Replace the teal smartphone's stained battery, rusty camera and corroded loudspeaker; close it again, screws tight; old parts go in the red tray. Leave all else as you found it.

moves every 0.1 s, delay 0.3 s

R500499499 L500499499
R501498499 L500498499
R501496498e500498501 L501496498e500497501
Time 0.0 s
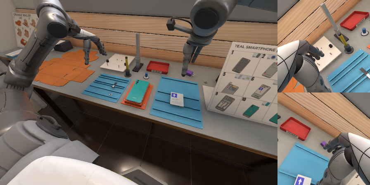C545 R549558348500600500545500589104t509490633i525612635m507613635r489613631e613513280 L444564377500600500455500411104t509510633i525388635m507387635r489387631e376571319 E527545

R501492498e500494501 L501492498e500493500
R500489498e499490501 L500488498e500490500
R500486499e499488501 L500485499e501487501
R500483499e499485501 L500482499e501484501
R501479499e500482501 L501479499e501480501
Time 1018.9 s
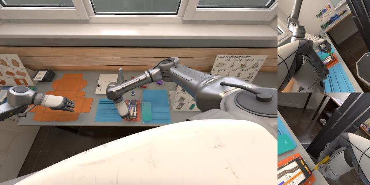C560 R479683307503600497528497404004t517542633i526562635m507562634r489536573e549601338 L399651303530595500405530500000t523452587i519450634m506453580r489456571e350569233 E482560

hold
hold
R501497500
R502494500
R501492500
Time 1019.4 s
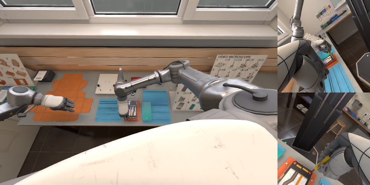C560 R479683307501600497505497400004t517542633i526562635m507562634r489536573e554602338 L398651303530595500405530500000t523452587i519450634m506453580r489456571e350569233 E482560

R501492500
R501494499
hold
hold
hold
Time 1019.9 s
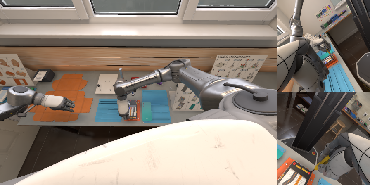C560 R479680307501600497505497400004t517542633i526562635m507562635r489536573e555601338 L398651303530595500405530500000t523452587i519450634m506453580r489456571e350568233 E482560

R501500499500494500500
R501500499500485500500
R501499499500472500500
R501499499500461500500
R501499499500454500500
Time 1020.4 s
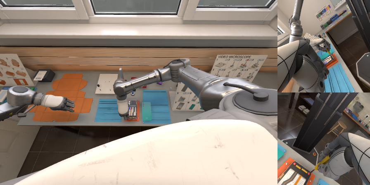C560 R479680307501600497515497401004t517542633i526562635m507562635r489536573e552600339 L398651303530595500405530500000t523452587i519450634m506453580r489456571e349569233 E482560

R501499499501450499500
R502499499501448499500
R502499498501449499500e458486496
R502499498501452499500
R502499499501457499500
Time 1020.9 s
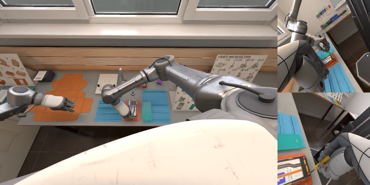C560 R480680307503600499582497443004t517542633i526562635m507562635r489536573e531596338 L399651303530595500405530500000t523452587i519450634m506453580r489456571e350568233 E482560

R502499499500468500500
R502499499500480500500
R502499499501490500500
hold
R501500499
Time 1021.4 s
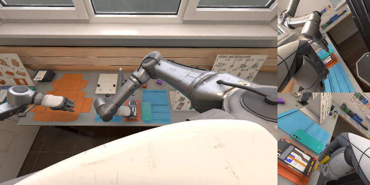C560 R480680307504600501600496506004t517542633i526562635m507562635r489536573e519591337 L399651303530595500405530500000t523452587i519450634m506453580r489456571e350568233 E482560

hold
hold
R500499500500501499500
R499499501
R499501501500500499500
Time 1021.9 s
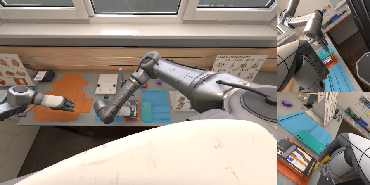C560 R480680306504600502600496509004t517542633i526562635m507562635r489536573e519590337 L399651303530595500405530500000t523452587i519450634m506453580r489456571e350568233 E482560

R500503500
R501505499
R501504499
R501502499
hold
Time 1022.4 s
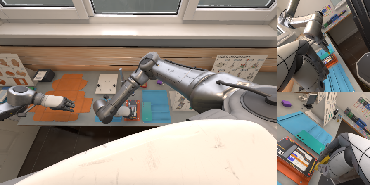C560 R480681307506600502599494508004t517542633i526562635m507562635r489536573e518591336 L399651303530595500405530500000t523452587i519450634m506453580r489456571e350568233 E482560

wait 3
R501500500
R501501500
R501502499
hold
hold
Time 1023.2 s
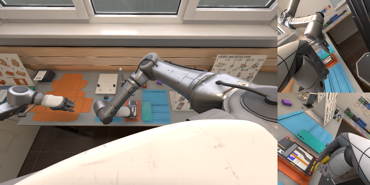C560 R480682307505600502599494508004t517542633i526562635m507562635r489536573e517592335 L399651303530595500405530500000t523452587i519450634m506453580r489456571e350568233 E482560

R501500500500505500500
R501500500500515500500
R502501500500528500500
R502501500500540500500
R502501500500547501500
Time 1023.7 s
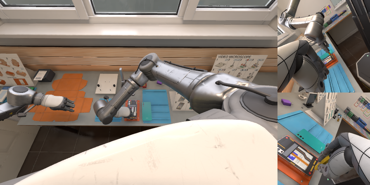C560 R479683307506600502600494503004t517542633i526562635m507562635r489536573e518593335 L399651303530595500405530500000t523452587i519450634m506453580r489456571e350568233 E482560

R502501500500549501500
R502501500499550501500
R502501500500550501500
R502501500501550501500
R503501500501550502500
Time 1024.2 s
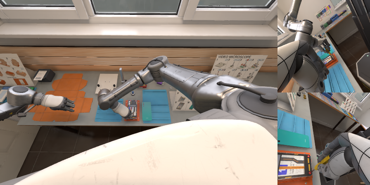C560 R479683307505600498575495434004t517542633i526562635m507562634r489536573e534598337 L399651303530595500405530500000t523452587i519450634m506453580r489456571e350568233 E482560

R503501500501551502500
R503501500501551501500
R502501499500545501500
R502501499500535501500
R502501499500523501500
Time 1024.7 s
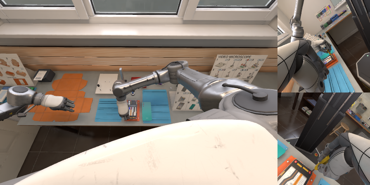C560 R479683307502600497503497400004t517542633i526562635m507562634r489536573e555604337 L399651303530595500405530500000t523452587i519450634m506453580r489456571e350568233 E482560

hold
R501501500500503501500
hold
hold
R502497499
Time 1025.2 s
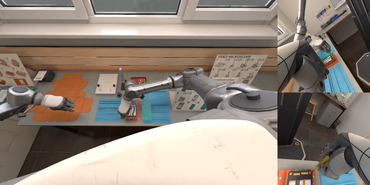C560 R479683307500600497452497413004t517542633i526562635m507562634r489536573e572609331 L398651303530595500405530500000t523452587i519450634m506453580r489456571e349569233 E482560

R502495499
R502493499
R502492499
hold
hold
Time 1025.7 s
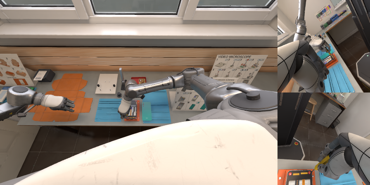C560 R479681307499600497451497413004t517542633i526562635m507562635r489536573e573608331 L398651303530595500405530500000t523452587i519450634m506453580r489456571e349568233 E482560

hold
R501499499500492500500
R501499499501483500500
R500499499501470499500
R501499499501458499500
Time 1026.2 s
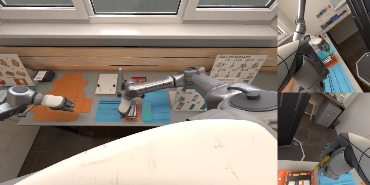C560 R479680307499600497452497412004t517542633i526562635m507562635r489536573e572607332 L398651303530595500405530500000t523452587i519450634m506453580r489456571e349568233 E482560

R500498499500450499500
R501498499500446498500
R501499498501445498500
R502499498501445499500
R502499498501445499500
